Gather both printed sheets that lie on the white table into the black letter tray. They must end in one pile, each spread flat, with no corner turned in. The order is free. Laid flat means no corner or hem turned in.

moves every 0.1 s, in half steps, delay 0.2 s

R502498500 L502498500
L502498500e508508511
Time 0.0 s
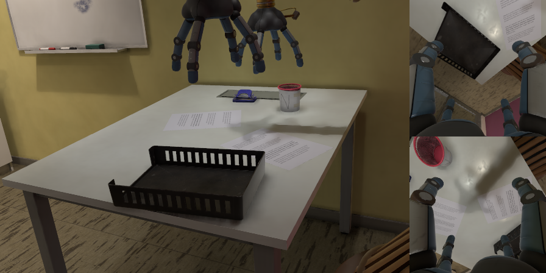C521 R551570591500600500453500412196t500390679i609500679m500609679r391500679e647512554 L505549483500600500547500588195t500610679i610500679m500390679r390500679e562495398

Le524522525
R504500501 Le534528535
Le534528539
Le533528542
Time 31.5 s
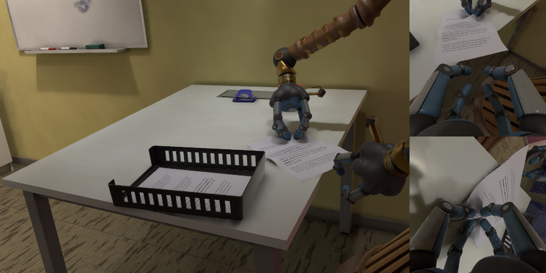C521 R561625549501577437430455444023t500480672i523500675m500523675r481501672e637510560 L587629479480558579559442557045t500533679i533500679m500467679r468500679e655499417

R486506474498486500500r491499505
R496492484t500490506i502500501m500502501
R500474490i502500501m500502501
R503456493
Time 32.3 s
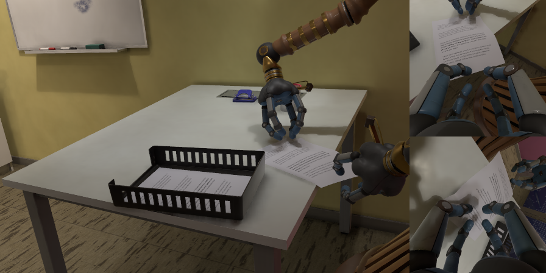C521 R557615544508577437437455437041t500469679i530500678m500530678r470500678e637510558 L587628479480558579559442557045t500533679i533500679m500467679r468500679e655499417

R500498500
hold
hold
hold
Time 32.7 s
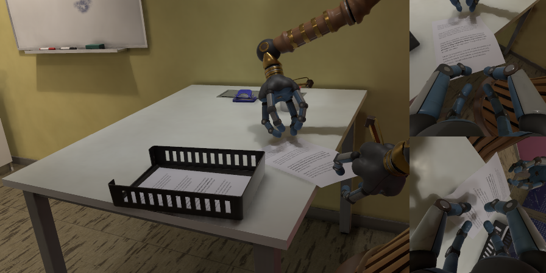C521 R557614544509577436437455437050t500465679i534500679m500534679r465500679e637510558 L587629479480558579559442557045t500533679i533500679m500467679r468500679e655499417

L504502499
hold
hold
hold
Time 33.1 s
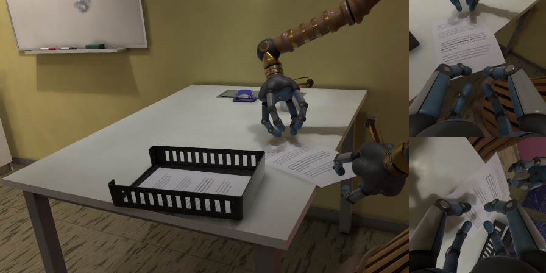C521 R557614543509577436437455437050t500465679i534500679m500534679r465500679e637510558 L587629479480558579559442557045t500533679i533500679m500467679r468500679e654499417

R511502506499494506500
R524504513498486512500
R535506517498482514500
R537506517498480516500
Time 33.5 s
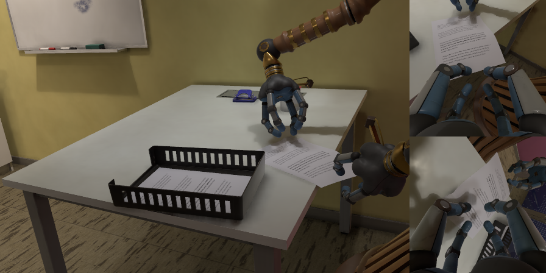C521 R559615545508576436440452435050t500465679i534500679m500534679r465500679e639510558 L587629479480558579559442557045t500533679i533500679m500467679r468500679e654499417

R528512512498486512500
R517518506499492506500
R507520503
R502520502
